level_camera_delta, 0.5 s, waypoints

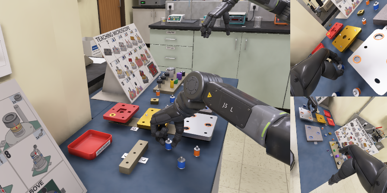R 323 205 1176, 0 100 0, -93 0 -38, 96, tips 15 -12 123, 21 106 124, 4 106 125, -13 107 122, -28 104 102. L 57 413 628, 0 100 0, 79 -1 -61, 15, tips 15 -30 124, 24 -59 126, 6 -60 125, -10 -40 66, -21 -39 60. Base. Camera 439, -1 40 92, 100 2 0

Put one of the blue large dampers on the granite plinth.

R500500500500500500500t500500500r500500500l500500500 L526442537500500500485t500494499i499504499m500502499r500500497l500500497 B500500500
